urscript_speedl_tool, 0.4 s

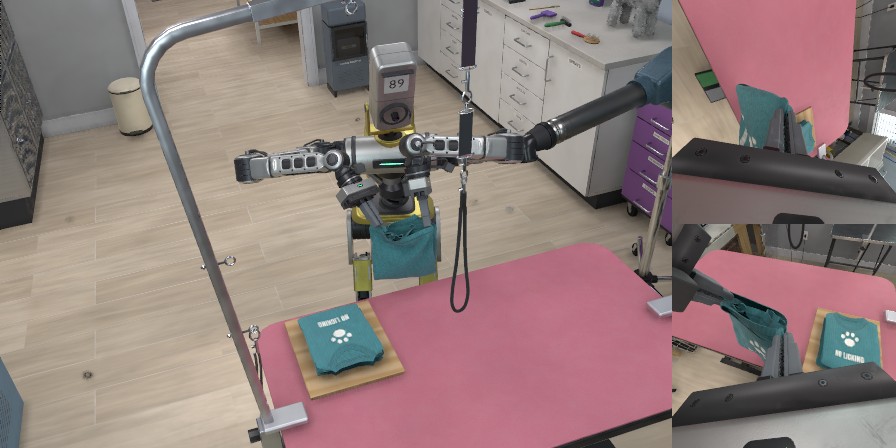R 30 1033 1485, 48 58 -66, -72 -17 -67, 3. L 164 1034 1472, 13 85 -50, -19 -48 -86, 4. Base. Camera 2189, -4 57 82, 100 8 0

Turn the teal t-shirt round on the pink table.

speedl(in_tool([-0.018, 0.035, -0.020, 0.32, 0.21, -0.38]), a=5) # right
rq_move(255) # right
speedl(in_tool([-0.049, -0.045, -0.044, -0.08, 0.20, -0.46]), a=5) # left
rq_move(255) # left
set_base([0.000, 0.000, 0.000])
